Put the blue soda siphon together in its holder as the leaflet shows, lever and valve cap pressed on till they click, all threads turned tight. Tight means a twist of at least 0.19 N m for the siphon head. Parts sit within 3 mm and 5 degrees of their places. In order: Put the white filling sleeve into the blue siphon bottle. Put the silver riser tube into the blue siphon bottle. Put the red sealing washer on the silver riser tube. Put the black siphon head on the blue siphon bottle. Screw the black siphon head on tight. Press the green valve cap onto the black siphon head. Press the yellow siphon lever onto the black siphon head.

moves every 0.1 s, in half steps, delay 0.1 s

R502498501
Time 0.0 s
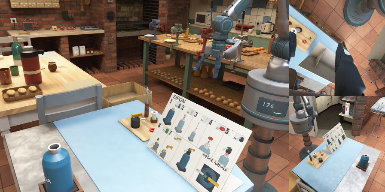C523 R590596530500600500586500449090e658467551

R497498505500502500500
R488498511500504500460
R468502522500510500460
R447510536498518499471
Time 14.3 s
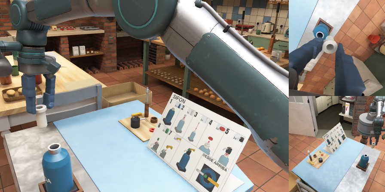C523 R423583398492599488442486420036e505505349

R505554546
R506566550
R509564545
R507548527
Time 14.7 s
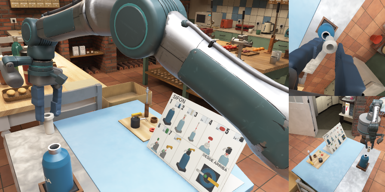C523 R424595407492599488442486420036e503513355

R505530511
R504512501
hold
R504496499
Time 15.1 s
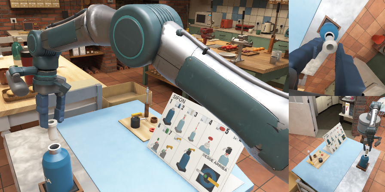C523 R424601409492599488442486420036e502518358

hold
R504498499
R503506497
R503518497
R501528498
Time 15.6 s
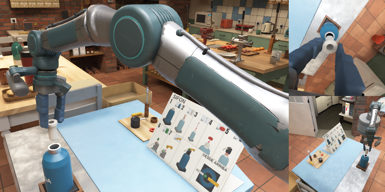C523 R424602410492599488442486420036e502518358

R500532500
R502530500
R503526497
R503528497
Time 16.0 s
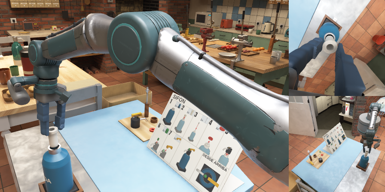C523 R424610409492599488442486420036e501522358

R504534499
R504538499
R504536499
R504530499
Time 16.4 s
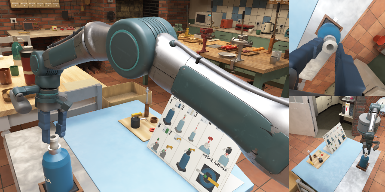C523 R424617409492599488442486420036e500524359

R503522497
R503516497
R504510499
hold
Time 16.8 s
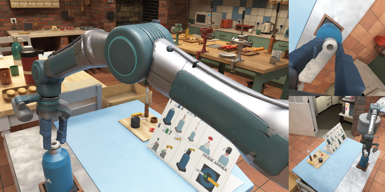C523 R424623409492599489442486420036e499527360

hold
hold
R501500498500500500511
hold
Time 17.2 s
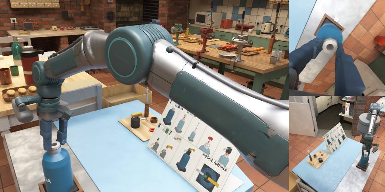C523 R424623409492599489442486420037e499527360

hold
hold
R503494497
R501488496
R501470494500500502476
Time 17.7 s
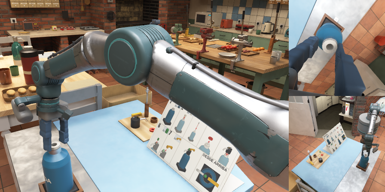C523 R423623409492599489442486420047e499527360

R502452493
R506430492
R506414490
R504408491
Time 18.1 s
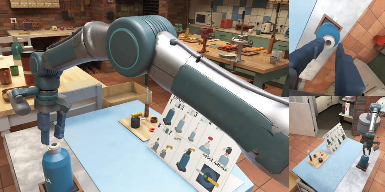C523 R423612408491599489442486420023e501519357

R504416491
R504436491
R504458493
R503476495
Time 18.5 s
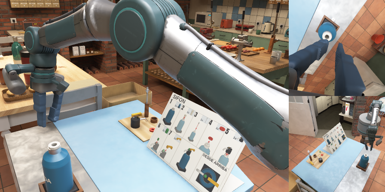C523 R423597407491599489442486420023e503514355

hold
hold
hold
hold
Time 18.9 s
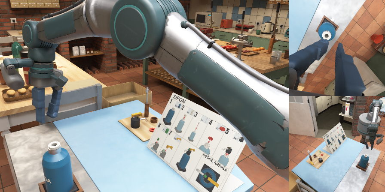C523 R423595406491599489442486420023e503514355

B499500500
B494499501
B487498502
B479497502
B472496503
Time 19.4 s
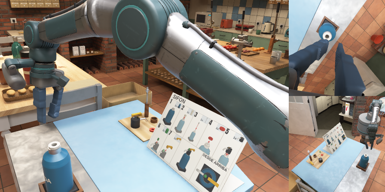C523 R425595407492599489442486419023e505514356

B466495504
B459494504
B453493504
B448492505
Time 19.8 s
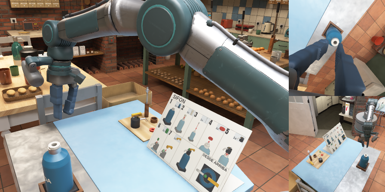C523 R436595414492599489443486419023e517514364

B444491506
B439491507
B435491507
B433490507
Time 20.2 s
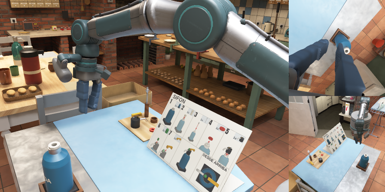C523 R454595425492599488445486418023e536514376

B431489507
B428489508
B427489508
B427489508
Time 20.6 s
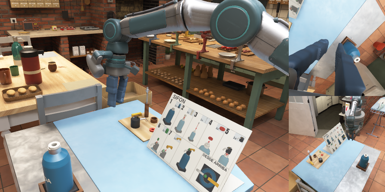C523 R476595439492599488446486417023e559514392

B428489507
B430489507
B432490507
B434490507
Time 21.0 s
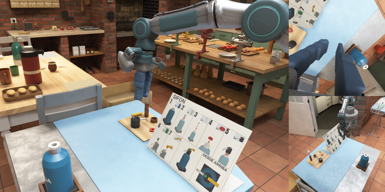C523 R500595454492599488448486416023e583514409

B437491507
B441491507
B446492506
B451493505
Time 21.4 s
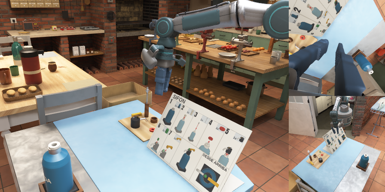C523 R519595467492599488450486415023e603514424

B457494504
B463494504
B470495503
B476497503
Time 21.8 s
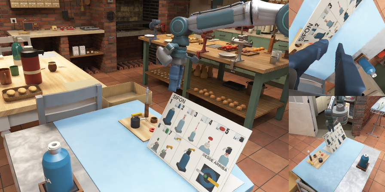C523 R533595477493599488451486414023e618514435

B483498502
B490498501
B496498500
B498494501
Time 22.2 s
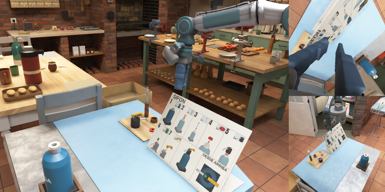C523 R539595481493599488452486414023e624514440

B496486502
B493478502
B490470503
B488462504
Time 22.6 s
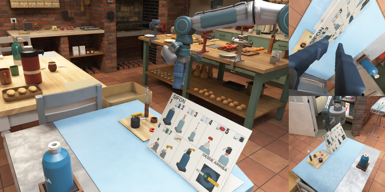C523 R537595486493599488452486413023e622514445

B486455505
B484450505
B482445506
B480442506
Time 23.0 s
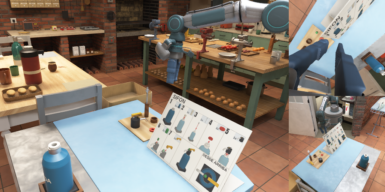C523 R531595503493599488453486413023e617514463

B479439506
B479438506
B480437506
B480438506
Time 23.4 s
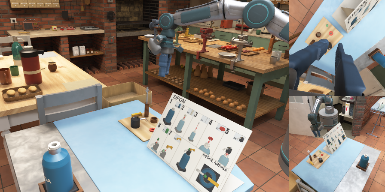C523 R522595529493599488455486412023e607514494

B481441506
B482444506
B483449506
B484454505
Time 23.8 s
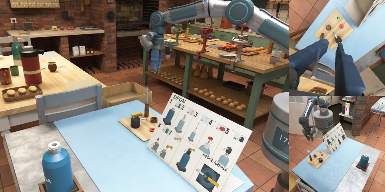C523 R513595551493599487457486411023e600514517

B487460504
B489468503
B492476502
B495483502
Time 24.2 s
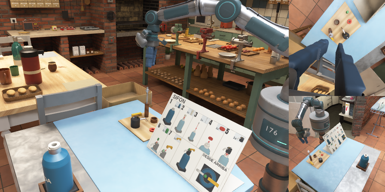C523 R507595564494599487458486411023e596514528

B497492501
hold
hold
hold
